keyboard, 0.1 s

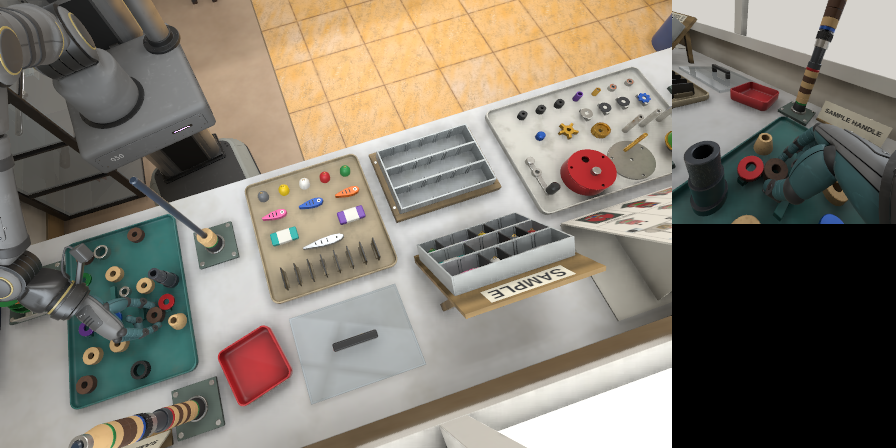R -379 641 69, 44 87 23, 47 0 -88, 16, tips 13 19 104, 13 59 106, 5 36 62. Base. Camera 1419, -5 93 35, 100 6 0

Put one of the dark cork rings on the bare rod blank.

> r14 x4 thumb 0 1 0
